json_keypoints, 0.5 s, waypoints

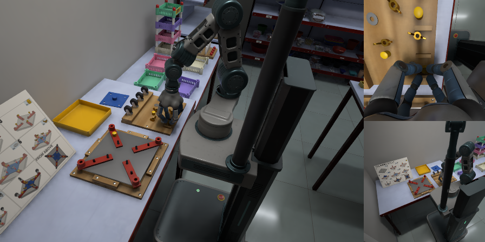R 275 -69 37, 0 0 -100, -70 71 0, 21, tips 0 -20 157, 19 0 157, 0 20 158, -20 0 157. Base. Camera 24 777 754, 17 -75 -63, -95 -29 9
{"arm": {"points": [274.9, -69.3, 156.8, 289.4, -83.7, 36.8, 260.6, -54.5, 36.8], "thumb": [0.0, -20.2, 157.4], "index": [19.4, 0.0, 157.4], "middle": [0.0, 19.9, 157.6], "ring": [-19.8, 0.0, 157.5]}, "base": [0.0, 0.0, 0.000]}

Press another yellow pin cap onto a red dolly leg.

{"arm": {"points": [275.2, -76.4, 144.5, 289.6, -91.3, 24.5, 260.5, -61.7, 24.6], "thumb": [0.0, -20.4, 157.4], "index": [20.1, 0.0, 158.0], "middle": [0.0, 20.4, 157.8], "ring": [-20.0, 0.0, 158.2]}, "base": [-0.8, 0.0, -0.001]}
